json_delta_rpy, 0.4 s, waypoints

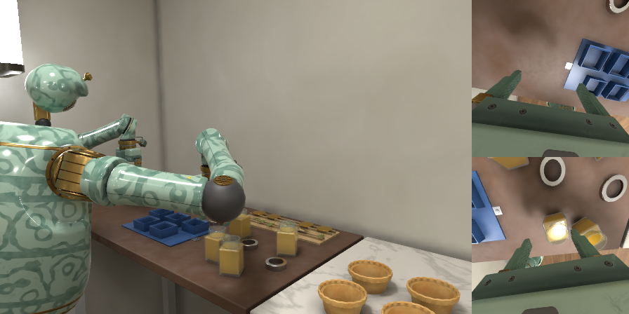R 417 -300 117, 0 0 -100, 8 -100 0, 78. L 481 236 154, 0 -1 -100, 0 -100 1, 110. Base. Camera -269 -1011 435, 73 67 -14, 67 -74 -2

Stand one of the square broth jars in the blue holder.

{"right": {"position": {"x": -3.2, "y": -13.8, "z": 0.3}, "rotation": {"roll": 0.0, "pitch": 0.1, "yaw": 0.9}}, "left": {"position": {"x": -0.1, "y": -0.1, "z": 0.0}}, "base": {"forward": 0.1, "left": -0.1, "turn_left": 0.0}}
